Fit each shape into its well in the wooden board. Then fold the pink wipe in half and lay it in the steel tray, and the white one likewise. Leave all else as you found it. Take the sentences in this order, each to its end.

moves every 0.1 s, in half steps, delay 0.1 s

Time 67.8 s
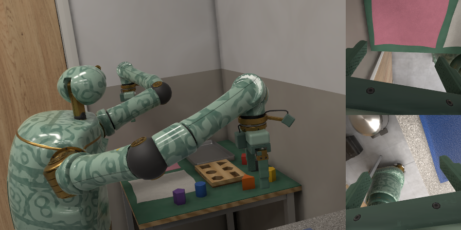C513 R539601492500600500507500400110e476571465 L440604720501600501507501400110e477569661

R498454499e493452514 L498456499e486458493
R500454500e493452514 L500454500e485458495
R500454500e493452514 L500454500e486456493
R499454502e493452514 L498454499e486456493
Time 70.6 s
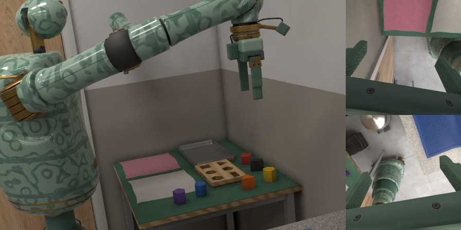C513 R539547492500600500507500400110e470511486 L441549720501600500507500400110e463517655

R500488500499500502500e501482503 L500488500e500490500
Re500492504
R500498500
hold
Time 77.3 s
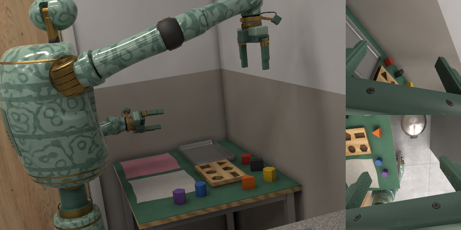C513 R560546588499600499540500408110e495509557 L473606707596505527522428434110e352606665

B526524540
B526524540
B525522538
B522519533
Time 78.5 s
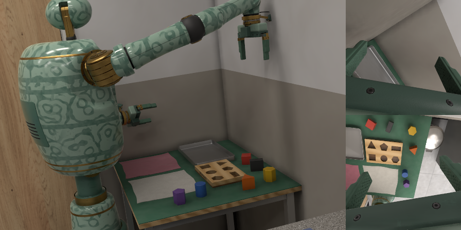C513 R570546643499600499556500417110e513509604 L462606744590505544534428439110e351606681

hold
R499504502502498501500
R497518505504490502500
R495538513507480504500
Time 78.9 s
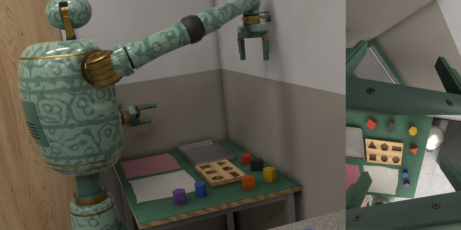C513 R570547644499600500558501418110e513509604 L462606744589505544534428439110e351606681

R493558523510472507500
R488574532516462508500
R478590543522454509500e514548480
R469602549530450511500e509556473
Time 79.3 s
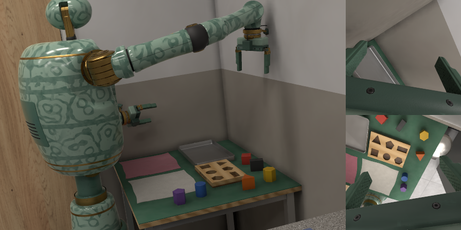C513 R567564651491599510578513439110e516519601 L462606744590505544534428439110e351606681

R457608554539448511500e510568467
R444606562548450511500e506578461
R432604564558454509500e503584450
R421592563565460508500e497586445
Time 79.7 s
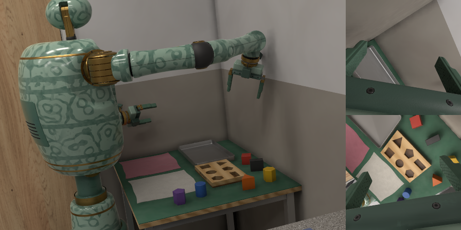C513 R555587664475590536592534480110e517535594 L462606744590505544534428439110e351606681

R417574559571470506500e490586439
R418556553576484505500e481586430
R426536541574498504500e473582424
R440520526571512502500e466572420
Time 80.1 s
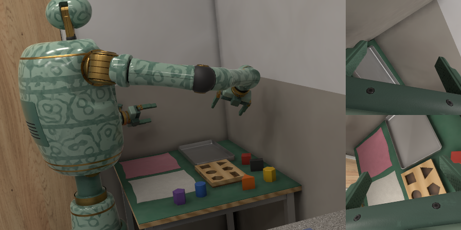C513 R540599674464564568591540511110e515549584 L462606744590505544534428439110e351606681

R455512509562526502500e460566419
R471508490551538501500e455556417
R485512472539546502500e448546416
R494520454523550503500e447532418
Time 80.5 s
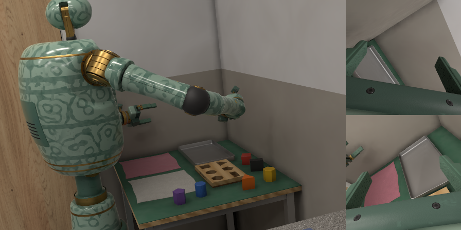C513 R531602675481530594593536507110e508562567 L462606744590505544534428439110e351606681

R497534438507552504500e447520422
R494548428494550508500e450510426
R483556422482542509500e455500435
R470566418472536511500e458492441
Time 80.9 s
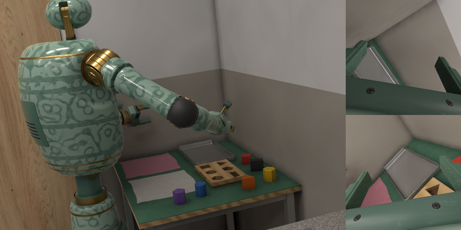C513 R530611661516528595588540474110e497567550 L462606744590505544534428439110e351606681

R459566417465528512500e463484448
R449564418462520514500e469480455
R438562422459512515500e476478463
R433552428462504514500e480476468
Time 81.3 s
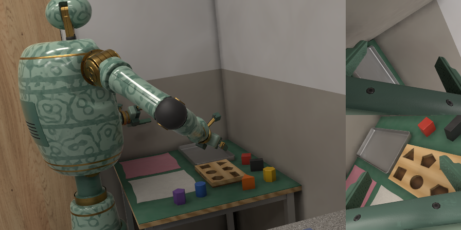C513 R521625643528554579577536448110e489564538 L462606744590505544534428439110e351606681

R434542435464500513500e486478475
R437534443469498513500e489480481
R446524455475496510500e492484485
R461516467482494509500e494488490
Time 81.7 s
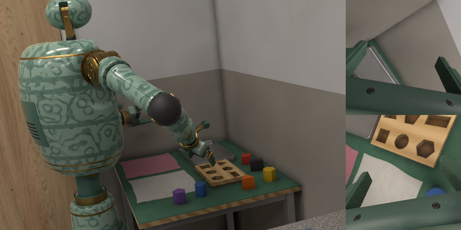C513 R507633630523574563574529440110e485559532 L462606744590505544534428439110e351606681

R473510478487496507500
R488504489
hold
hold
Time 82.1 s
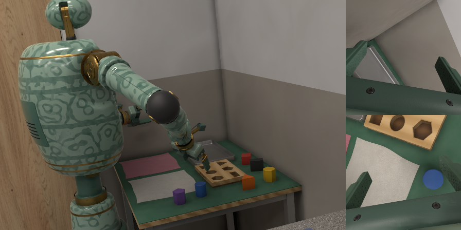C513 R502635625518579558575527439110e485557530 L462606744589505544534428439110e351606681

hold
R493504492492500503461
R485508481482500504500
R479512471476500508500
R472514466470500510500
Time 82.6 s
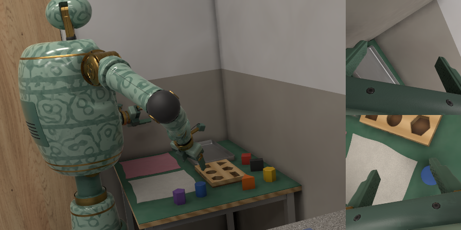C513 R500636623517585551574523437071e485556531 L462606744589505544534428439110e351606681

R470516462468498511500
R467516459466498510500
R468516457465500512500
R469514460465500512500
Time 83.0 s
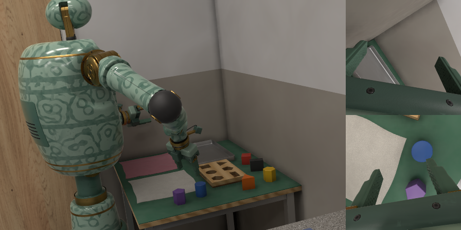C513 R494640614510595529574513433071e486558532 L462606744589505544534428439110e351606681

R470512462468498511500
R473510464470498510500
R475510470475500510500
R484506478481500506500
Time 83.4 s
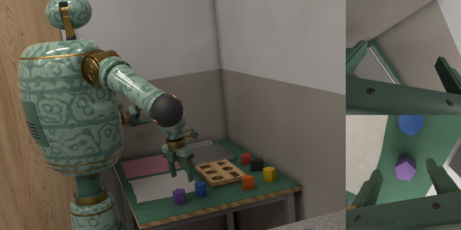C513 R488642606503600509574504433071e487561534 L462606744589505544534428439110e351606681

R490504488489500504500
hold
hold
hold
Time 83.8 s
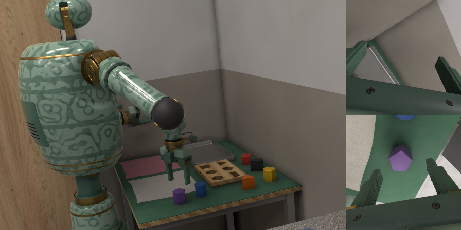C513 R486643603500600500574500432071e487563536 L462606744589505544534428439110e351606681

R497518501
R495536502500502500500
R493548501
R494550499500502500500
